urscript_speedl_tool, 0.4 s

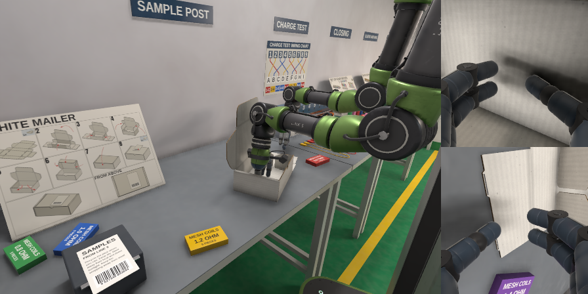R 291 382 1009, -31 72 -62, -33 -69 -64, 26, tips 0 -22 145, 12 21 146, -12 21 147. L 151 407 737, 19 91 37, -42 42 -81, 26, tips 0 19 144, 12 -24 146, -12 -24 146. Base. Camera 432, 0 37 93, 100 0 0

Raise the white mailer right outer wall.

speedl(in_tool([0.000, -0.024, 0.052, 0.00, 0.00, 0.00]), a=5) # right
rq_move(202) # right
set_thumb([0.000, 0.000, 0.000]) # right
set_index([0.000, 0.000, 0.000]) # right
set_middle([0.000, 0.000, 0.000]) # right
speedl(in_tool([0.000, 0.000, 0.000, 0.00, 0.00, 0.00]), a=5) # left
rq_move(156) # left
set_thumb([0.000, 0.014, 0.001]) # left
set_index([0.000, 0.000, 0.000]) # left
set_middle([0.000, 0.000, 0.000]) # left
set_base([0.000, 0.000, 0.000])
